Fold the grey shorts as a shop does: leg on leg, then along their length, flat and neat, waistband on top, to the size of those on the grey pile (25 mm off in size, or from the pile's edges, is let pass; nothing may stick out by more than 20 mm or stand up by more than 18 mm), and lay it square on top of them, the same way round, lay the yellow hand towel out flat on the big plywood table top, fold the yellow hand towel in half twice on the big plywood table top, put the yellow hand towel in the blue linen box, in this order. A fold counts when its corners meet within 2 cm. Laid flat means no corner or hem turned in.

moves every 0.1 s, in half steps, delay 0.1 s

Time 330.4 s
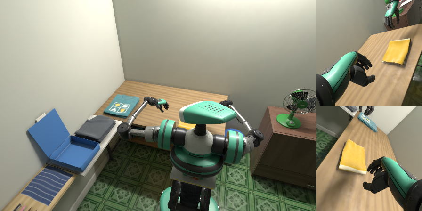C539 R604782556493600505419492558036t515521624i521573625m504573625r488573621l473575610e658755466 L505765566520597512423523441026t515474625i521432625m504433625r487432622l472430609e431741479

L487476499495478509500
L489478500495476509500
L490480499493476507500
L490480499493478507500
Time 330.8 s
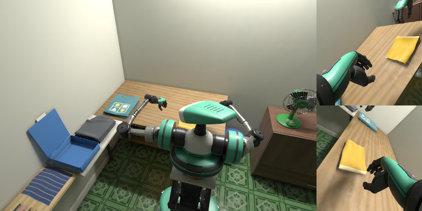C539 R604782556493600505419492558036t515521624i521573625m504573625r488573621l473575610e658755466 L501760566513599511434516427026t515474625i521432625m504433625r487432622l472430609e431740479

L491484497495480509500
L493488499496484507500
L496492499497488506500
L499494499499492504500
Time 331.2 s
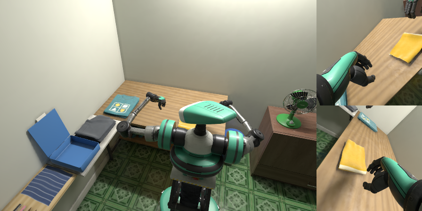C539 R604782556493600505419492558036t515521624i521573625m504573625r488573621l473575610e658755466 L499757566507599508443510418026t515474625i521432625m504433625r487432622l472430609e431737481

L499496499499496501500
hold
hold
hold
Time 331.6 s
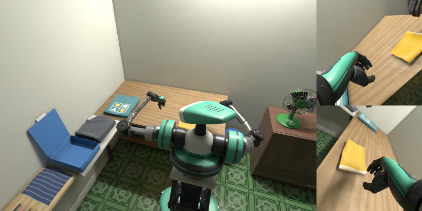C539 R604782556493600505419492558036t515521624i521573625m504573625r488573621l473575610e658755466 L499757565505600507446509417026t515474625i521432625m504433625r487432622l472430609e431736481

hold
R494502497500498500500t500494500i500506500m500506500r500507500l500506500
R490504496t500488500i500511500m500512500r500512500l500509500
R484508496501496501500l500510499
R480510495501494501500
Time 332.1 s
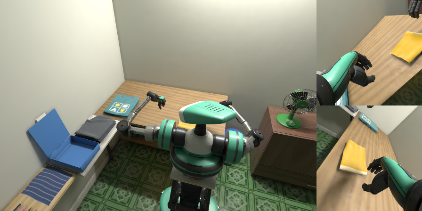C539 R602783555493600505418491557056t514512624i521582625m504583625r488583621l473584610e658755466 L499757565505600507446509417026t515474625i521432625m504433625r487432622l472430609e431736481

R476516494500492500500
R473520494500492500500l500501500
R473522494500492503500
R473522494501492501500
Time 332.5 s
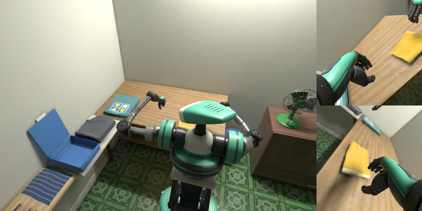C539 R596787554492600505415490552060t514509624i521584625m504584625r488584621l472587609e656757466 L499757565505600507446509417026t515474625i521432625m504433625r487432622l472430609e431736481

R476522496500492500500
R477524498500492500500
R480526501501492501500
R480526501501492501500
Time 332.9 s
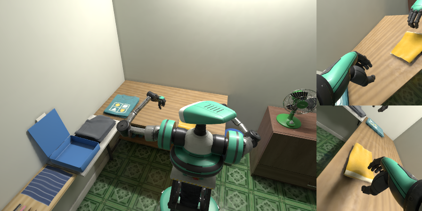C539 R591792553491599505412490547060t514509624i521584625m504584625r488584621l473587609e654760467 L499757565505600507446509417026t515474625i521432625m504433625r487432622l472430609e431736481

R484526502501490501500
R486526503501490501500
R486530503500492503500
R487532505500492503500
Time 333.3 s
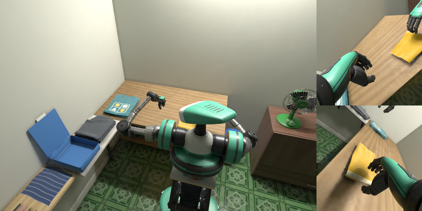C539 R588798554489599505409488541060t514509624i521584625m504584625r488584621l473587609e651762469 L499757565505600507446509417026t515474625i521432625m504433625r487432622l472430609e431736481

R492532503501492501500
R496530502
R499528501500498500500
R500524500
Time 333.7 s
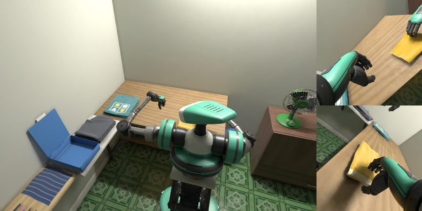C539 R587805555488599505408488537060t514509624i521584625m504584625r488584621l473587609e649765469 L499757565505600507446509417026t515474625i521432625m504433625r487432622l472430609e431736481

R500516500
R500512500
R500506500
hold
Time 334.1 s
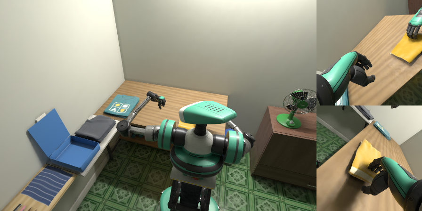C539 R587807555488599504408488537060t514509624i521584625m504584625r488584621l473587609e648766469 L499757565505600507446509417026t515474625i521432625m504433625r487432622l472430609e431736481

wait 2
R500500500
hold
R500502500
hold
R499502499
R499502499
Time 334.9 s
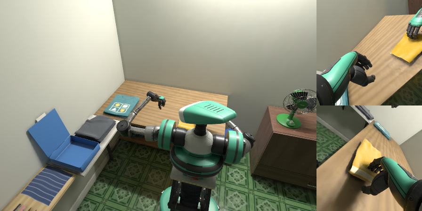C539 R587808555488599504408488537060t514509624i521584625m504584625r488584621l473587609e648766469 L499757565505600507446509417026t515474625i521432625m504433625r487432622l472430609e431736481

R500502500
R500502500
hold
hold
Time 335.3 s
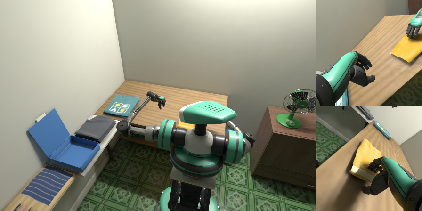C539 R587808555488599505408487537060t514509624i521584625m504584625r488584621l473587609e648766469 L499757565505600507446509417026t515474625i521432625m504433625r487432622l472430609e431736481

Ri500501501
R503500497
R506502497m499500500
R511502494
R515502493500502500500
R518502490
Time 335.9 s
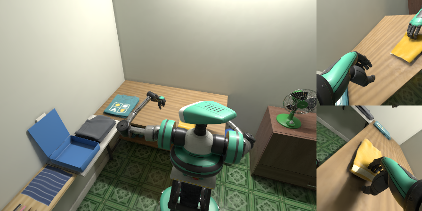C539 R588808554488599505408487537061t514509624i521585626m503585625r488584621l473587609e649766468 L499757565505600507446509417026t515474625i521432625m504433625r487432622l472430609e431736481

R522502488m500499500
R524502487500502500500
R527502487m501499500
R527502487499502499500i500499499
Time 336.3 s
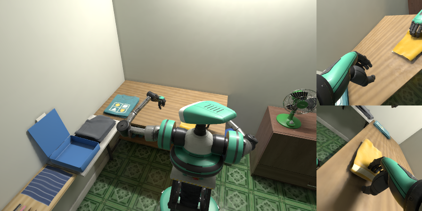C539 R593809551488599505409487538061t514509624i521585626m503585625r488584621l473587609e653766464 L499757565505600507446509417026t515474625i521432625m504433625r487432622l472430609e431736481

R524504487i500498499
R524504487499502499500
R524504487
R525502488500502500500m500498500
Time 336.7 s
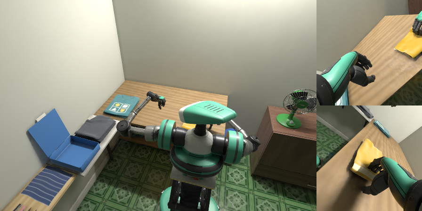C539 R598809549489599505409488540061t514509624i521585625m504585625r488584621l473587609e656766461 L499757565505600507446509417026t515474625i521432625m504433625r487432622l472430609e431736481

R527502487
R527504487499502499500
R524504487
R524504487499502499500i500498501
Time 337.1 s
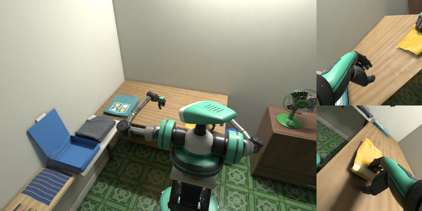C539 R603809546489599505410488541061t514509624i521585625m504585625r488584621l473587609e658765457 L499757565505600507446509417026t515474625i521432625m504433625r487432622l472430609e431736481

R527504487
R527504487499502499500
R525504485499502499500
R527504487499502499500m500497501
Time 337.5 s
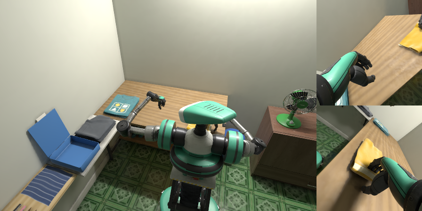C539 R607809544489599505410488542061t514509624i521585626m504585625r488584621l473587609e660765454 L499757565505600507446509417026t515474625i521432625m504433625r487432622l472430609e431736481

R527504487499502499500
R527504487499502499500i499497500
R525506485499502499500m500497500
R527506487
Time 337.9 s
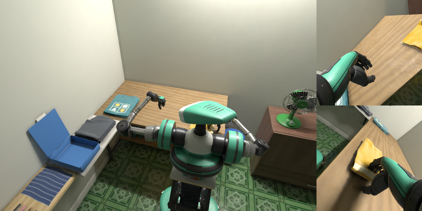C539 R613809541489599506411488543060t514509624i521585626m504585626r488584621l473587609e664764449 L499757565505600507446509417026t515474625i521432625m504433625r487432622l472430609e431736481

R527506487499502499500m500497499
R527504487497504497500i500497500
R527504487
R527506487499502499500i501498500
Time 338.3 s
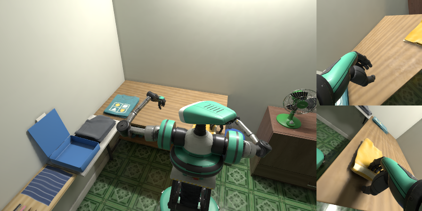C539 R618809539489599506411488545060t514509624i520584626m504584625r488584621l473587609e665763447 L499757565505600507446509417026t515474625i521432625m504433625r487432622l472430609e431736481

R527506487499502499500
R527504487
R525504485499502499500i500498499r499501501
R525506485
